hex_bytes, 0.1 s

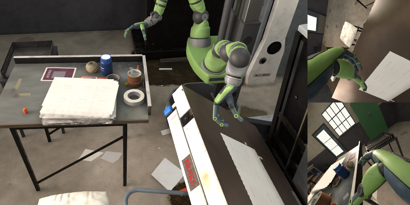R -87 985 1796, -17 40 -90, -98 -2 18, 118, tips 15 -28 141, 23 110 144, 6 110 144. L 351 799 812, 44 76 -48, 88 -47 6, 43, tips 15 -12 147, 23 -70 144, 6 -70 144. Camera 1120, 3 66 75, 100 -4 0

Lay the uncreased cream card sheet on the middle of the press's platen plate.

done
